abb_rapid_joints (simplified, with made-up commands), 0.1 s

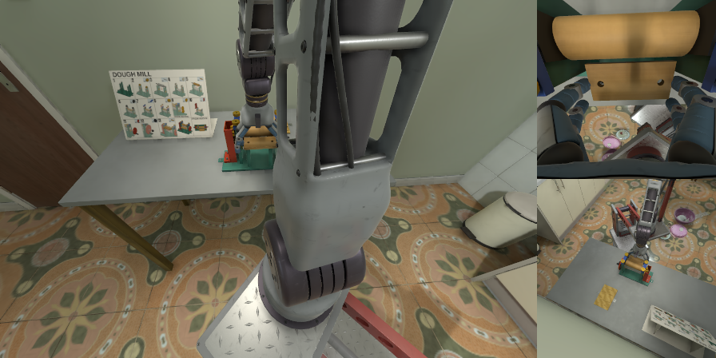R joints 37 5 129 -1 41 101, 624 -238 120, 5 -5 -100, -73 -68 0, 108, tips 18 -56 146, 18 68 144, -18 69 147, -18 -69 147. Torso joints 308. Base. Head -51 47. Camera 291 128 480, 43 -53 -73, -78 -62 0
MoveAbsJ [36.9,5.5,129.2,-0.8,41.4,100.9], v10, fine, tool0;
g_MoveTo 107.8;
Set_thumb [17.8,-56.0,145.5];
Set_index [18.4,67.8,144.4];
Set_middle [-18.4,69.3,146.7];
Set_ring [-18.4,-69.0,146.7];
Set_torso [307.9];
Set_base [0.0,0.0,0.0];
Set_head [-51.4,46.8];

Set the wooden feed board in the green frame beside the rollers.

MoveAbsJ [36.5,5.6,129.2,-0.9,41.3,101.4], v20, fine, tool0;
g_MoveTo 92.9;
Set_thumb [17.9,-45.8,145.9];
Set_index [18.4,55.3,147.1];
Set_middle [-18.4,69.4,147.1];
Set_ring [-18.4,-69.6,147.1];
Set_head [-51.3,46.8];
